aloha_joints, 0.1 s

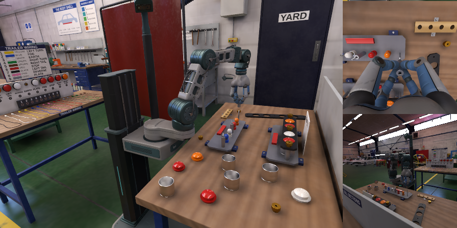R joints 0 -64 23 76 0 81 19, 415 379 157, 0 0 -100, 71 71 0, 11, tips 0 -15 156, 15 0 156, 0 15 156, -15 0 156. Torso joints 540. Base. Camera 642 -802 524, -48 80 -35, 87 49 -7
[0.002, -1.111, 0.402, 1.331, -0.003, 1.411, 0.328, 0.07, 0.000, -0.015, 0.156, 0.015, 0.000, 0.156, 0.000, 0.015, 0.156, -0.015, 0.000, 0.156, 0.540, 0.000, 0.000, 0.000]

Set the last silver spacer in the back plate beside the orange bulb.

[0.003, -1.115, 0.400, 1.334, 0.006, 1.409, 0.323, 0.00, 0.000, -0.004, 0.149, -0.004, 0.000, 0.145, 0.000, -0.005, 0.145, 0.005, 0.000, 0.144, 0.540, 0.000, 0.000, 0.000]
